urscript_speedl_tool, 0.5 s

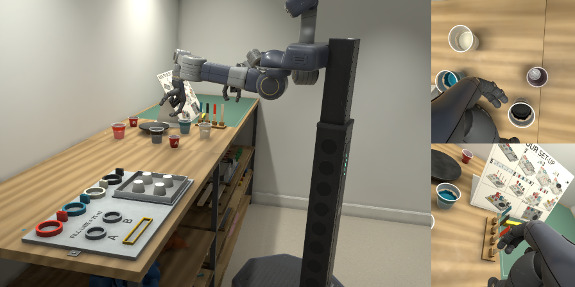R 95 366 1978, 0 100 0, -78 0 63, 46, tips 15 16 124, 24 77 125, 6 77 125, -10 40 66, -21 39 59. L -201 383 1769, -65 68 -33, -61 -73 -30, 56, tips 15 -11 125, 24 -82 126, 7 -82 126, -10 -41 66, -21 -39 60. Base. Camera 538, 1 29 96, 100 -4 0

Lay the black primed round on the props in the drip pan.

speedl(in_tool([0.000, 0.000, 0.000, 0.00, 0.00, 0.00]), a=5) # right
rq_move(132) # right
set_thumb([0.000, 0.000, 0.000]) # right
set_index([0.000, 0.000, 0.000]) # right
set_middle([0.000, 0.000, 0.000]) # right
set_ring([0.000, 0.000, 0.000]) # right
set_little([0.000, 0.000, 0.000]) # right
speedl(in_tool([-0.106, -0.041, -0.005, -0.42, -0.82, 0.59]), a=5) # left
rq_move(106) # left
set_thumb([0.000, 0.000, 0.000]) # left
set_index([0.000, 0.000, 0.000]) # left
set_middle([0.000, 0.000, 0.000]) # left
set_ring([0.000, 0.000, 0.000]) # left
set_little([0.000, 0.000, 0.000]) # left
set_base([0.000, 0.000, 0.000])
